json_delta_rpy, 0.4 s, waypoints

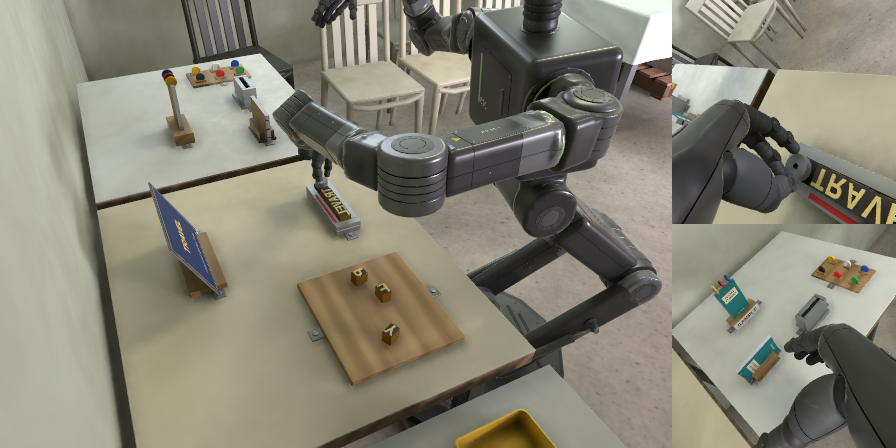R 366 -381 290, 40 63 -66, 68 -69 -25, 96, tips 15 -12 123, 21 106 124, 4 106 125, -13 107 122, -28 104 102. L 447 -34 63, 3 -1 -100, 36 93 0, 4, tips 15 -37 122, 27 -67 128, 5 -47 122, -11 -43 56, -22 -42 51. Base. Camera 543 907 694, -11 -77 -63, -99 14 0

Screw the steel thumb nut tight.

{"right": {"position": {"x": 0.3, "y": -0.4, "z": -0.4}, "thumb": {"thumb_x": 0.0, "thumb_y": 0.1, "thumb_z": 0.0}}, "left": {"position": {"x": -5.5, "y": 1.7, "z": -10.1}, "rotation": {"roll": 0.2, "pitch": 1.0, "yaw": 0.0}, "grip": 0.38, "thumb": {"thumb_x": -0.1, "thumb_y": 18.6, "thumb_z": 2.2}, "index": {"index_x": -2.8, "index_y": -9.1, "index_z": -2.3}, "middle": {"middle_x": 1.0, "middle_y": -24.9, "middle_z": 3.2}, "ring": {"ring_x": 0.0, "ring_y": 1.3, "ring_z": 3.5}, "little": {"little_x": 0.9, "little_y": 3.3, "little_z": 4.3}}, "base": {"forward": 0.0, "left": -0.1, "turn_left": 0.0}}
